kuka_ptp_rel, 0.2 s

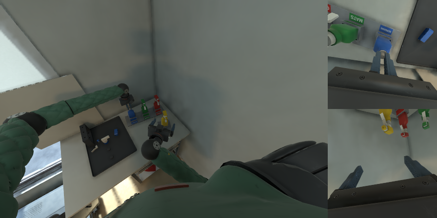R joints -7 13 -44 140 -63 -96 54, 491 -130 348, 77 -52 -36, 56 83 0, 110. L joints 68 27 -90 80 72 -77 70, 848 84 176, -1 0 -100, -26 97 0, 11. Torso joints 946. Base. Camera 138 -21 902, 63 -19 -75, -29 -96 0

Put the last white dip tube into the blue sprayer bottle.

L: PTP_REL {A1 -0.01, A2 0.05, A3 0.03, A4 0.04, A5 0.07, A6 -0.01, A7 -0.04}
L: GRIP(27.7)
